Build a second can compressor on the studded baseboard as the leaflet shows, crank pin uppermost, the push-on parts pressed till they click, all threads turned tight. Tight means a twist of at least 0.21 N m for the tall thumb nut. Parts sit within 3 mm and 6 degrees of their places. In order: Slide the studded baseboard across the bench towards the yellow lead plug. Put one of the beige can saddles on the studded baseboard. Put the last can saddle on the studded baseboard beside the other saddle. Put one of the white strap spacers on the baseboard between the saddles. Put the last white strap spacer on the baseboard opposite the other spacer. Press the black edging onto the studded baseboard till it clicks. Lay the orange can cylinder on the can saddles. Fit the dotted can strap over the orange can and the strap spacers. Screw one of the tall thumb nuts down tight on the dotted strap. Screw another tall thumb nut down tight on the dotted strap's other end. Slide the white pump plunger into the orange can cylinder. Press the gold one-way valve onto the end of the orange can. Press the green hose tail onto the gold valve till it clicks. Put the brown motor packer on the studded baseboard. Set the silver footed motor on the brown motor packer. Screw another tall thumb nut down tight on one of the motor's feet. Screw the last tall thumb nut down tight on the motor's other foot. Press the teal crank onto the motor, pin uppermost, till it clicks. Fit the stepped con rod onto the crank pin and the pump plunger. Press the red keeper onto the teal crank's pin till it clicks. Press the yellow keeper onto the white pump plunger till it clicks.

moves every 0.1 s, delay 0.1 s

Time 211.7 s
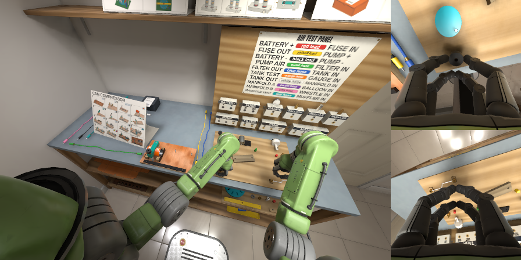C548 R595653318507599511412501547000t518494646i518507646m482507646r482494646e559626251 L530679333500600500587500451026t519521647i518479647m482492647r482506647e476619277

Lt500491497i500515495m500512494r500485493
Lt500488496i500518493m500516492r500483491
Li500516494
Lt500488496i500516494m500516492r500483492
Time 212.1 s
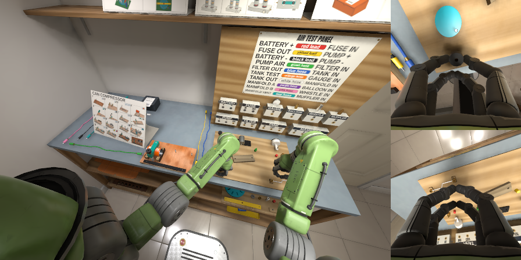C548 R595653318507599511412501547000t518494646i518507646m482507646r482494646e559626251 L530679333500600500587500451022t519519646i518482646m482493646r482504646e476619277

hold
hold
R486499511 L494490504500498500500
R471499523499500500500e495492512 L487480510500496500500e499497503
R457499530 L478478519500493500500
